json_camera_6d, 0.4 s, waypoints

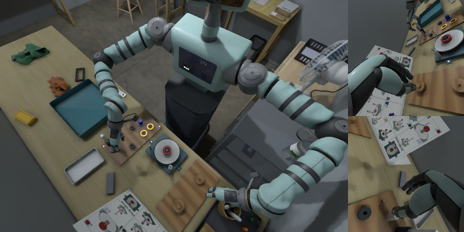R -252 136 736, -5 48 88, -23 85 -48, 41, tips 12 12 105, 18 66 105, 3 66 106. L 149 295 593, -22 45 87, 97 18 16, 9, tips 13 -28 105, 18 -50 106, 3 -50 105. Base. Camera 850, 5 -47 -88
{"right": {"position": [-0.252, 0.136, 0.736], "rotation": [0.972, 0.225, -0.073, -0.232, 0.848, -0.477], "gripper": 0.041, "thumb": [0.012, 0.012, 0.105], "index": [0.018, 0.066, 0.105], "middle": [0.003, 0.066, 0.106]}, "left": {"position": [0.149, 0.295, 0.593], "rotation": [0.085, -0.875, 0.476, 0.971, 0.180, 0.159], "gripper": 0.009, "thumb": [0.013, -0.028, 0.105], "index": [0.018, -0.050, 0.106], "middle": [0.003, -0.050, 0.105]}, "base": [0.000, 0.000, 0.000]}

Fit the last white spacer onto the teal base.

{"right": {"position": [-0.292, 0.139, 0.770], "rotation": [0.936, 0.327, -0.127, -0.348, 0.818, -0.458], "gripper": 0.040, "thumb": [0.012, 0.012, 0.104], "index": [0.017, 0.065, 0.105], "middle": [0.003, 0.065, 0.105]}, "left": {"position": [0.149, 0.294, 0.593], "rotation": [0.084, -0.875, 0.476, 0.971, 0.180, 0.158], "gripper": 0.009, "thumb": [0.013, -0.029, 0.105], "index": [0.018, -0.050, 0.106], "middle": [0.003, -0.050, 0.105]}, "base": [0.000, 0.000, 0.000]}
